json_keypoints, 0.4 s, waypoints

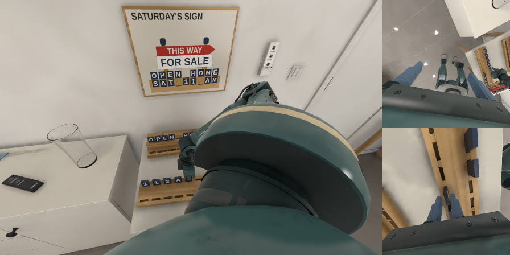R 264 -351 66, -1 -1 -100, -63 78 0, 21. L 383 164 541, 0 0 -100, 0 -100 0, 110. Base. Head -58 40. Camera 74 -72 648, 41 -65 -64, -85 -53 0
{"right": {"points": [264.9, -350.2, 186.0, 277.0, -366.9, 66.1, 251.2, -335.1, 66.0]}, "left": {"points": [383.1, 163.6, 660.7, 383.4, 98.6, 540.8, 383.2, 228.6, 540.7]}, "base": [0.0, 0.0, 0.000], "head": [-1.012, 0.699]}

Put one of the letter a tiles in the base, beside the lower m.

{"right": {"points": [264.1, -350.2, 168.8, 274.7, -365.3, 48.8, 251.5, -336.6, 48.8]}, "left": {"points": [383.2, 163.5, 661.0, 383.4, 98.5, 541.0, 383.3, 228.5, 541.0]}, "base": [-0.3, -0.1, 0.000], "head": [-1.009, 0.698]}
